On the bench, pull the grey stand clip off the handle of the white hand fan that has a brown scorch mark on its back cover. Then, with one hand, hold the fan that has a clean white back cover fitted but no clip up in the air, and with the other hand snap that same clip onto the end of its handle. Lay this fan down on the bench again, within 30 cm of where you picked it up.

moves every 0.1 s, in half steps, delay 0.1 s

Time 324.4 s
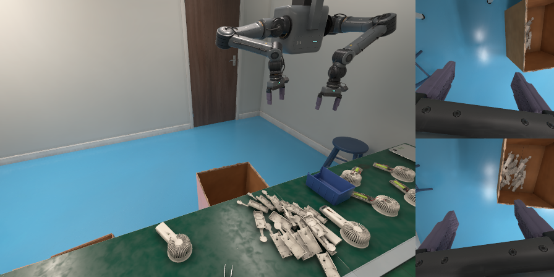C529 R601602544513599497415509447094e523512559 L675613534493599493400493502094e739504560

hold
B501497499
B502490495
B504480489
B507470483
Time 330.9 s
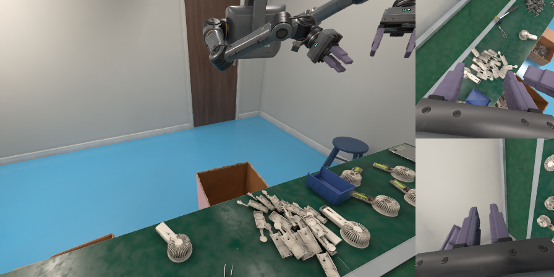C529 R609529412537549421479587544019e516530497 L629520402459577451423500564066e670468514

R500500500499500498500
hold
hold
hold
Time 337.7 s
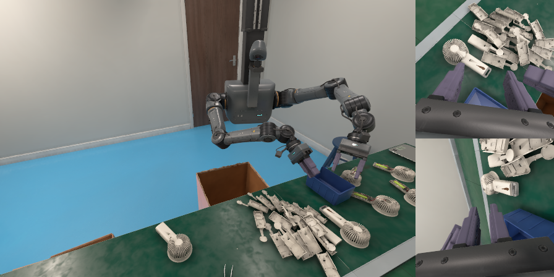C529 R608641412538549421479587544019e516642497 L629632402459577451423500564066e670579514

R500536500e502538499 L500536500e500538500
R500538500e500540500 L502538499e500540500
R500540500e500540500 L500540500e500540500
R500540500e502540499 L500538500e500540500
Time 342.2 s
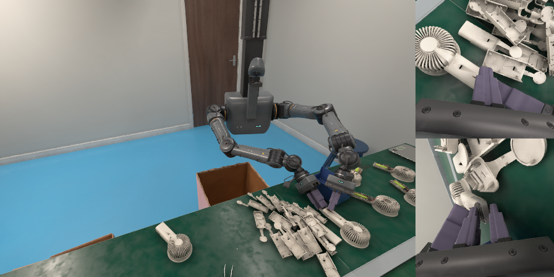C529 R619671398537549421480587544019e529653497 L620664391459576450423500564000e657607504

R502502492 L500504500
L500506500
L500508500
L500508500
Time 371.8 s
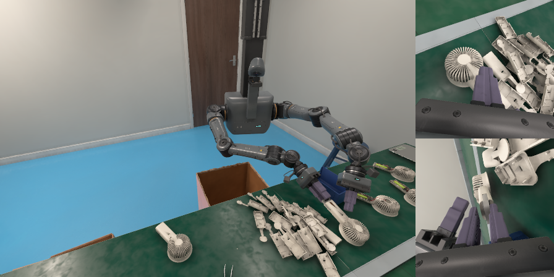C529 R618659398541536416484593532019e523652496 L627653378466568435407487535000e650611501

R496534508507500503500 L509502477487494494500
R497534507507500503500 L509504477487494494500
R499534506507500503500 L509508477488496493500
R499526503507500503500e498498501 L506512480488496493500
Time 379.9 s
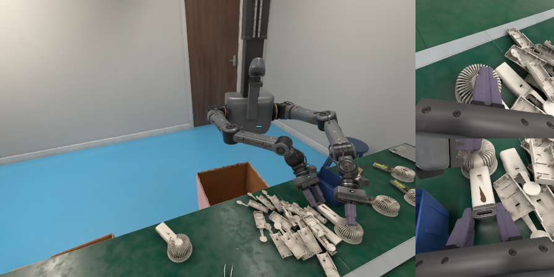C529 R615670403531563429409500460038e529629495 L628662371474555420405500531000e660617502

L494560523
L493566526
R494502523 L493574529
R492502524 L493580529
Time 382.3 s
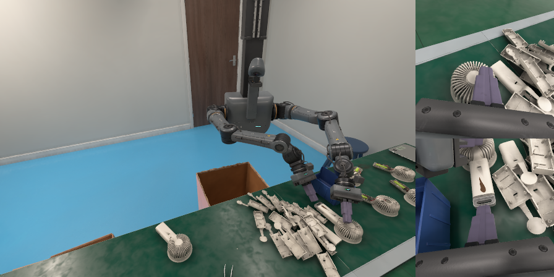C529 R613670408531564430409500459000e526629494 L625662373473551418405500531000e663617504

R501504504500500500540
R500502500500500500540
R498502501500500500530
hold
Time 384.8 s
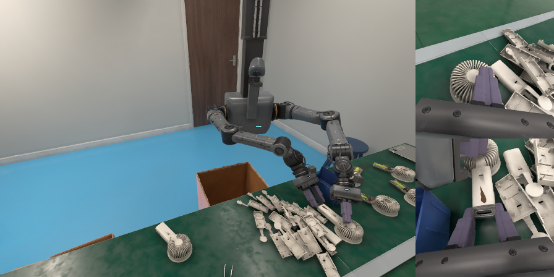C529 R616670403535561429410501456035e527630494 L626662374473549417405500532000e666618505

R493512522
R490512528
R488512532
hold
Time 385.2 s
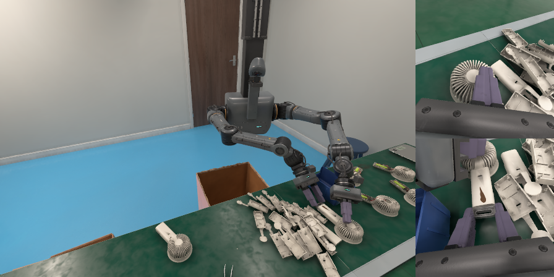C529 R615670403533560427409500459035e525631494 L626662374473549417405500531000e667618505

R492512527504500502500
hold
hold
hold
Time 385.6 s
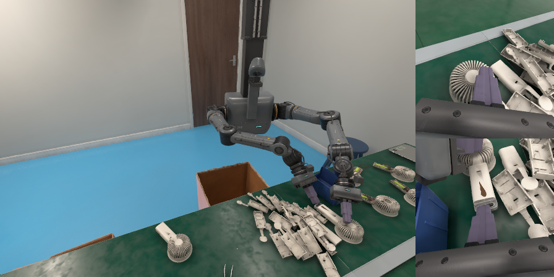C529 R614671405532561427409500459000e525631494 L626662374473549417405500531000e666618505

L498512518502500499500
hold
hold
L500518507501500502500
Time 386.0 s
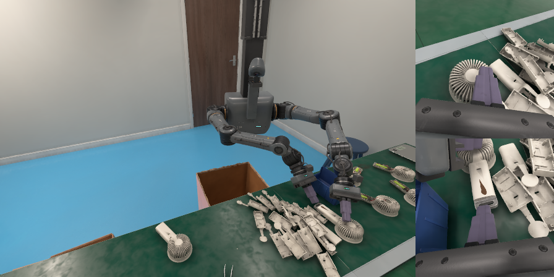C529 R614672407532561428409500459000e525631494 L625661375473549417405501531000e666617505

hold
hold
hold
R496506508500498500500 L503508505
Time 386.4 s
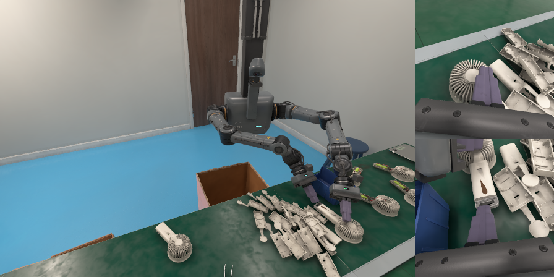C529 R614671407532561428409500459000e525631494 L626662375473549417405500531000e666617505

R493506507500496500540 L507502500
R490508507501494502540 L513500494
R492504506501494502540 L517504489
R496502501502494499540 L513510491
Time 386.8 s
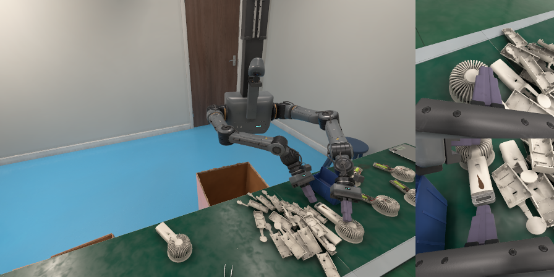C529 R612672408534562429410499456000e522631493 L627662374473550418405500531000e665618504

R497502499502496499540 L504518499
R497504502500498500531 L502526506
L499536510
L498542511
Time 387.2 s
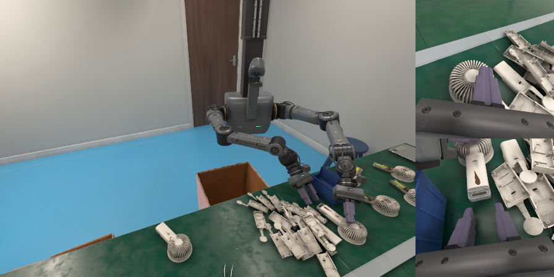C529 R612672408536562430411500454044e520631493 L628662373472549417405500531000e666618504

L497546514
L497548514
hold
hold
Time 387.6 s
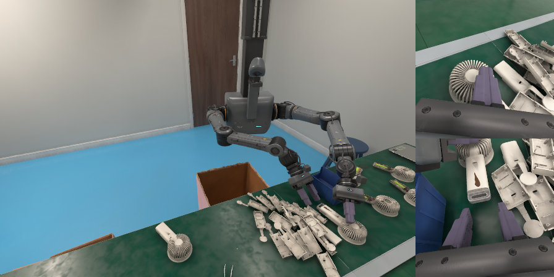C529 R612672407536561430411500454044e520631493 L628662373473549417405500531000e666618505

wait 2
R496504512
R495506515
R494506513
hold
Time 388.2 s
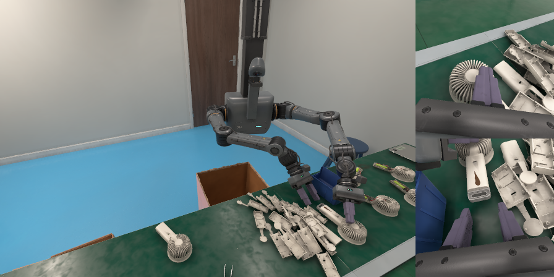C529 R612672408536561430411500454044e519631493 L628662373473549417405500531000e666618505

hold
R502504506
R508504502
R512504497
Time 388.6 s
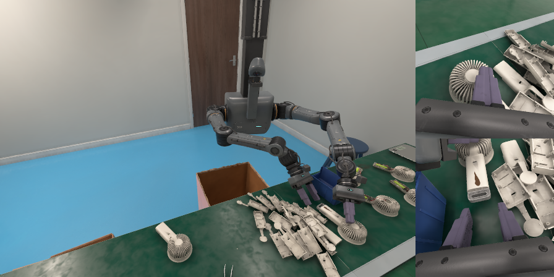C529 R613672407536562430411500454044e521631493 L628662373473549417405500531000e666618505

R512504492
R508506490
R506506494
R503506498
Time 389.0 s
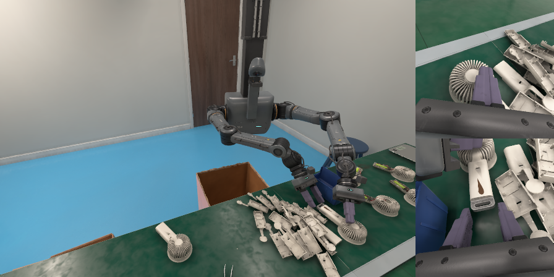C529 R615672403536562430411500454044e527631494 L628662373473549417405500531000e666618505

R503506501
hold
hold
R497506509
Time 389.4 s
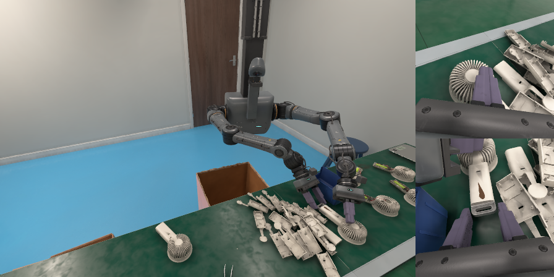C529 R616672402536561430411500454044e528631494 L628662373473549417405500531000e666618505

R497506509500500500460
R497506509500500500460
R497506509503500501460
hold
R497504509500502500461
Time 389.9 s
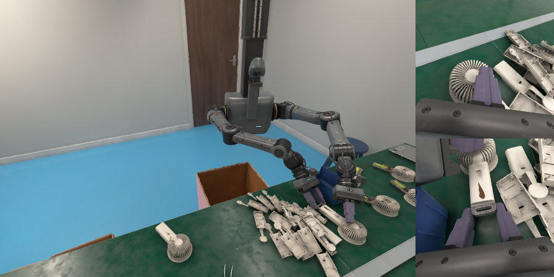C529 R616672402536562430411500454038e529631495 L628662373473549417405500531000e666618505

hold
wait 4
R495504511500502500500
R496504512500506500500
R494504516
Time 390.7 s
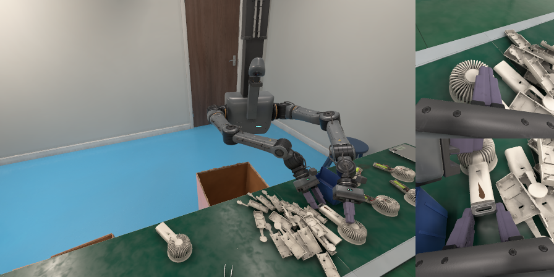C529 R616672402536561430411500455038e529631495 L628662373473549417405500531000e666618505

R493504519
R490506521
R489506524503502501500
hold
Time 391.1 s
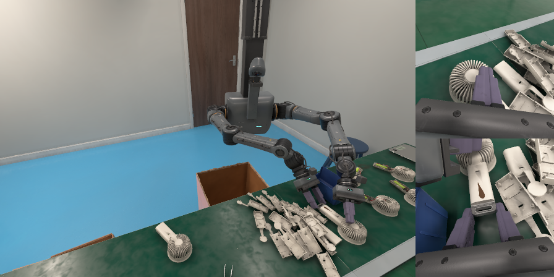C529 R616672402534561429410500457038e528631494 L628662373472549417405500532000e667618505

hold
hold
R493502522500500500500
R494500523499500498500
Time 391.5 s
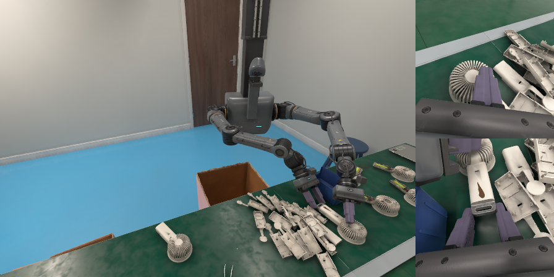C529 R616672403534561428410500457038e528631494 L628662373472549417405500532000e666618505

hold
hold
hold
R495498518499500498500
R495494518
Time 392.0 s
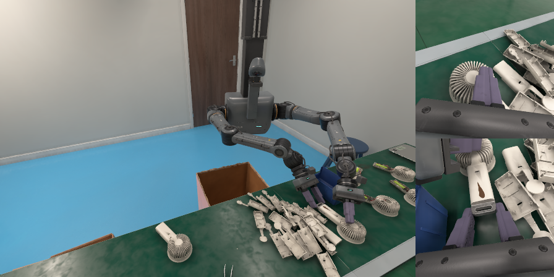C529 R616672403534560428410500457038e526631494 L628662373472549417405500532000e666618505

R495496518499500498500
hold
hold
R495504518501500502500 L499554513
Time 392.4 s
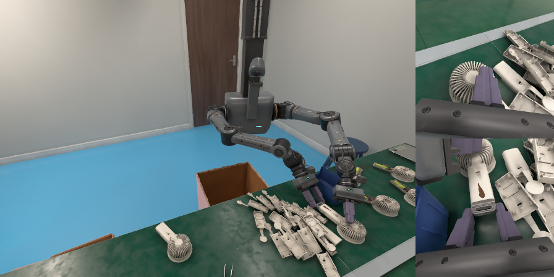C529 R616672403535559427410500457038e526631494 L628662373472549417405500532000e666619505

R494508520504500502500 L500560512
R494510523 L501564509
R492510524504500502500 L503566508
R490510525 L502568511
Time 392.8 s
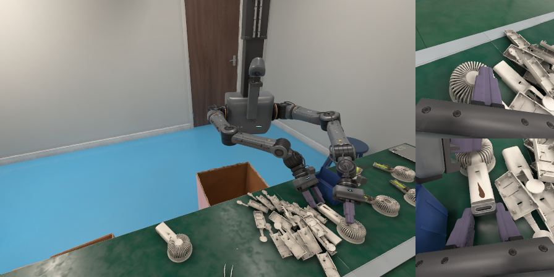C529 R616672403534560428410500457038e526632494 L628662372472549418405499532000e666619504

hold
hold
hold
R490508528 L506568513
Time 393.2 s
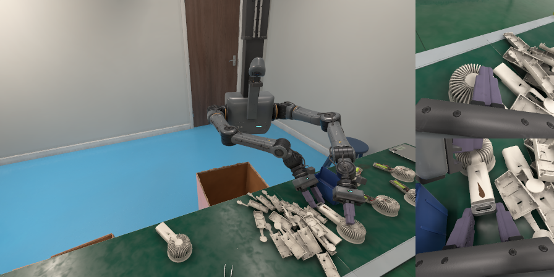C529 R616672403534560428410500457038e526632494 L628662372471545416405499532000e667620505

R489510534 L507570510
hold
hold
hold
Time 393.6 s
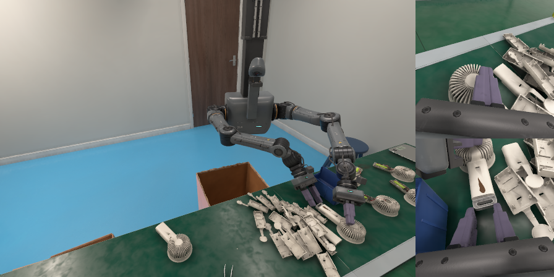C529 R614673407534561428410500457014e524632494 L628662372471544415405499532000e667621505

hold
hold
hold
L497506509500500500500
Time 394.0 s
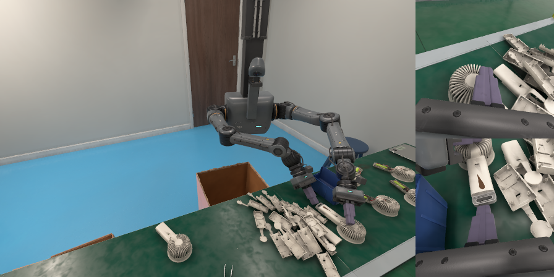C529 R614673406534561428410500457000e524632493 L628662372471544415405499532000e667621505

R498504508
hold
hold
hold
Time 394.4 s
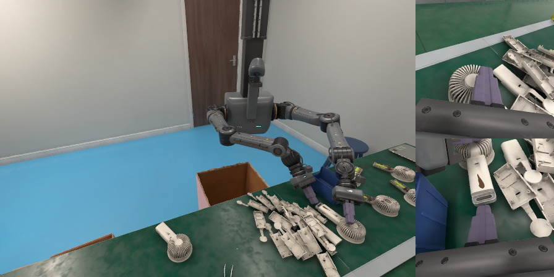C529 R614673407534561428410500457000e524632493 L628662372471542414405500532000e668621505

R498488504
R497472502500498500500 L499510506
R502468489500494500500
R508480476503492501500
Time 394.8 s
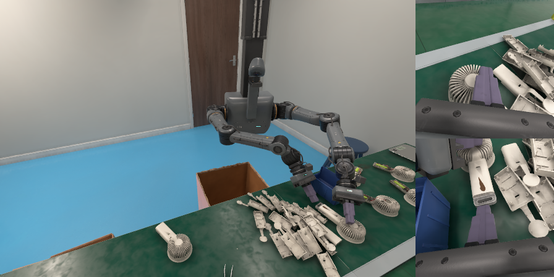C529 R614669407535561429410500456000e524629494 L628662372471543414405500532000e667621505

R515490471503492501500
R513500477500494500500
R507508488
R501512497
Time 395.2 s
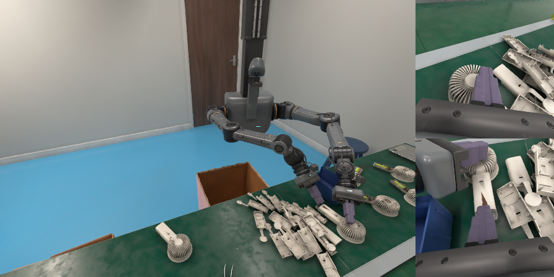C529 R616667401538562431412500452000e531627495 L628662372471543414405500532000e667621505

R499516503
R499516503
R499520506
R497522507
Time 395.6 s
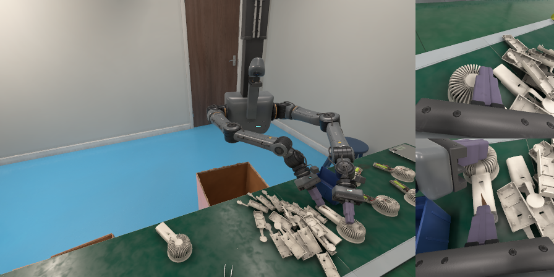C529 R617669400538561431412500452000e531629495 L627662373471543414405500532000e668621505

R497522507
R496520505
R496520505
R496520505
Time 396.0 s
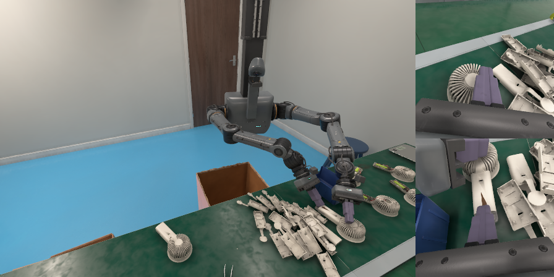C529 R617670401539560430413500451000e529630495 L627661373470543415405499532000e668620505

hold
hold
R494500509 L502498503506500498500
R490480514504502499500 L500484507511504495500
R479468523509514485500 L494482513516508492500
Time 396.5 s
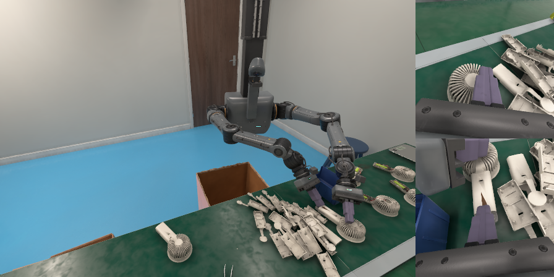C529 R616669401539561431412500452000e528629494 L628661373470546416406499533000e667619505

R470468527516528466520 L489488517521512488500
R469484523524544446500 L490496518523512487500
R474496519530554432500 L489500519524512486500
R485504517530558423500 L493506522526514488500
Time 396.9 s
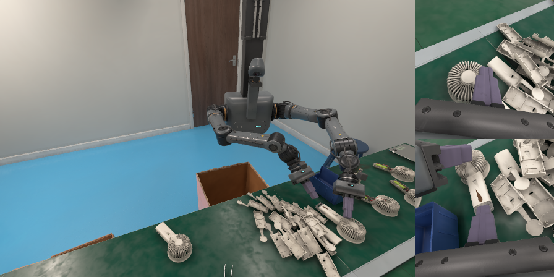C529 R610664407539559429409534478000e516636492 L626659377468560427409501541000e659612503

R493508512530556418500 L494504523524514489500
R501512504530552418500 L492508524523514487500
R507514500528548422500 L489508527523514487500
R511518495521540434500 L485512529523516487500
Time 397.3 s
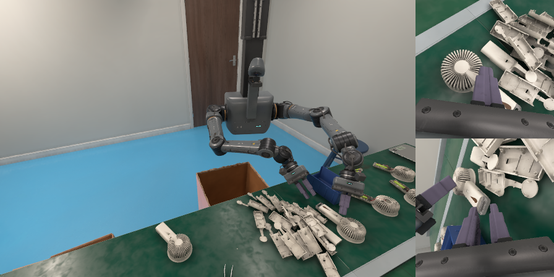C529 R609665409543550425446581524020e512653495 L624660382467575443414501551000e647610500

R514522493512528449500 L483516533520518487500
R517524489502514470500 L482520534515520490500
R517522486497504488500 L483522535512518492500
R513512484 L485520532509516492500
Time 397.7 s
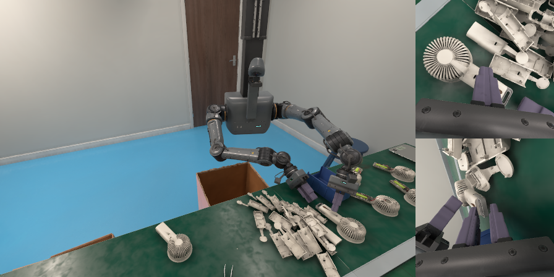C529 R612670407544542421480591537020e514661497 L620663389467585458422500563000e640610499

R510506486 L488516522506512494500
L491510511503506498500
R501502497498500501500
hold
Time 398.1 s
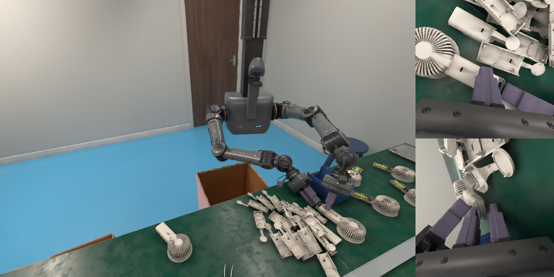C529 R614671405544541420481591536020e515660497 L618666393467587464427500568000e640609499

hold
R503502491 L500500500
R506502487
R507502486 L500498500
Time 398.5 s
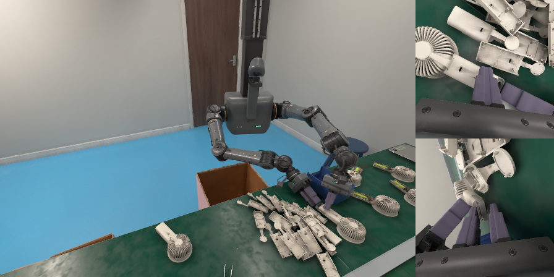C529 R614671404544541420480591535020e516659497 L617666394467587464427500568000e641609499

R508502487 L498500501
R508502490 L498502501
L501506502
R502498496 L501510502
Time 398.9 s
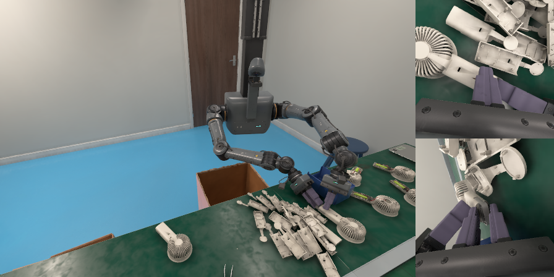C529 R615671402544541420480591535020e518658497 L617667394467587464427501568000e641608499

R502496496 L499514503
R502492496 L501522504
R502488496 L500528507
hold
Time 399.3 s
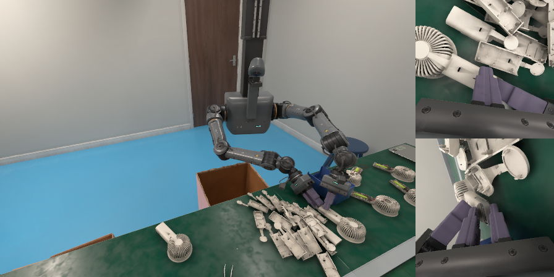C529 R616671401544541420479591536021e519658497 L617667394467587463427501568000e644607500

R502488496
R502488496498500497500
hold
hold
R504482495 L500532507
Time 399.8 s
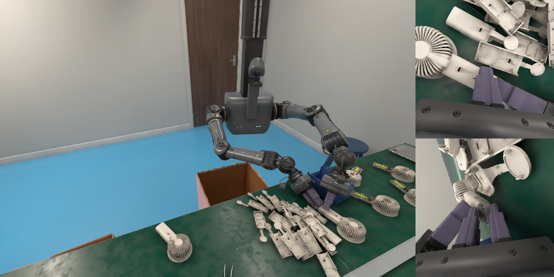C529 R616671401544542421479591537021e519658497 L617667394467586462427502568000e644607500

R503476493 L498534508
R504470492 L498538508
R506464491 L499542510
hold
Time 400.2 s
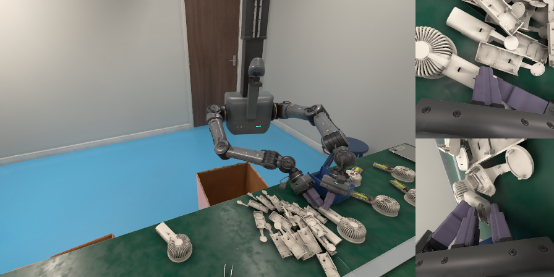C529 R616671401544544421478590538023e520656497 L617667394467586461426502568000e645607500

R504466492494500494507 L498544511
hold
hold
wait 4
R506460494 L497554514
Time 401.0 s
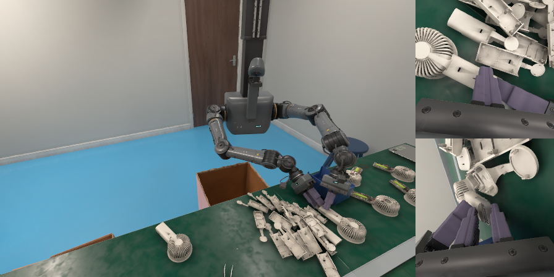C529 R616670401544544422477590538023e520656496 L617667394467586461426502568000e645607500

R506452491 L495562515
R507444493493502493500 L495570518
R503442498 L494572520
R487464528 L497536514
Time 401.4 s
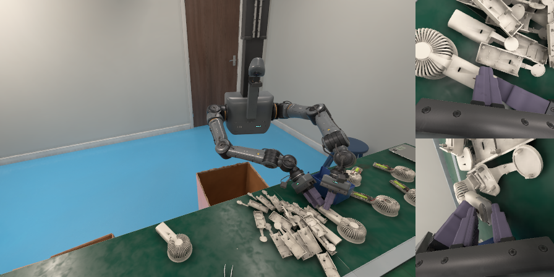C529 R616670401543546422477589539025e521655496 L617666393466585459426503568000e647606501

R469488559 L502498506
R470506553 L497488499
L496484498
hold
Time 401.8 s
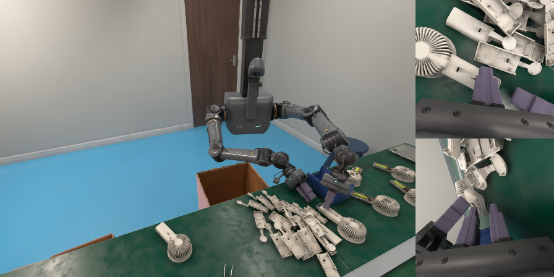C529 R610669410544541420480591536020e511662497 L616665394467587464427500568000e641608500

hold
hold
hold
hold
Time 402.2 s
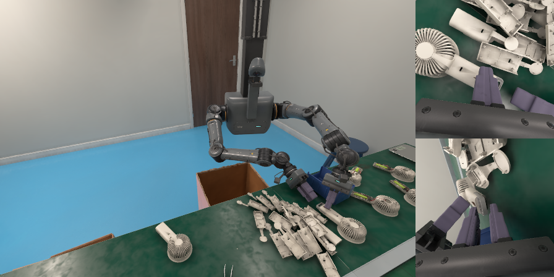C529 R611669409544541420480591535020e511662497 L618665394467587464427500568000e641608500

hold
hold
R503498493
R502498492
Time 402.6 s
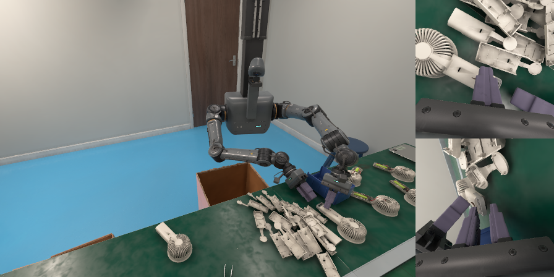C529 R612669408544541420480591535020e511661497 L618665394467587464427500568000e641608500

R499498496
hold
hold
hold
L506496494497494499500
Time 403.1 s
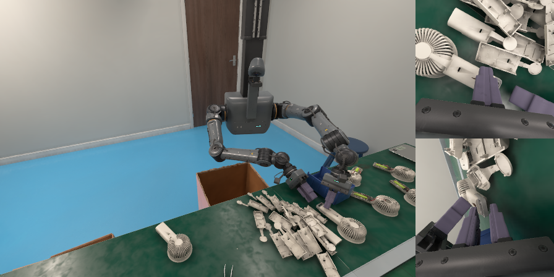C529 R611668408544541420480591535020e511661497 L617665394467587464427500568000e641608500

R501500497 L513490487494488499500
R504504492 L519486478492482498500
R511508488 L523486473491478497500
R514512486 L524488475489476498500
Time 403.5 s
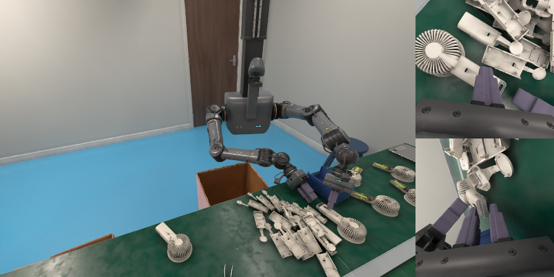C529 R612669407544541420480591536020e513660497 L621662390472586457420504560000e641607500

R514510486 L524490475489476498500
R511506488 L526492474488474496500
R507502488 L523496473488476496500
R503502491 L522500476489476498500
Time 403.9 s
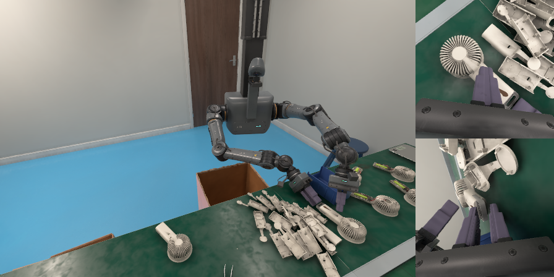C529 R615671404544540420480591535020e517659497 L627660384485581444409512541000e642607500

R504502492 L522502476491478497500
R504500495 L520502480491480497500
R502500496 L517502482492484498500
R502500496 L513508487494488499500
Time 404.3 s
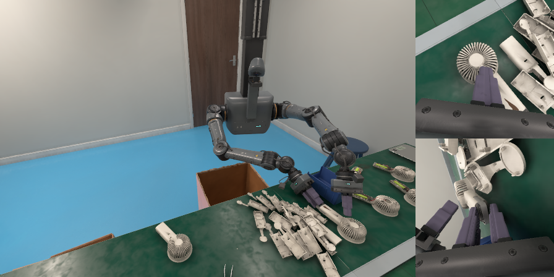C529 R616671402544541420480591535020e518658497 L631661380495578438405515527000e640609499

L507514493496492498500
R499498498 L503518498
L501522502
R500494500 L501530504
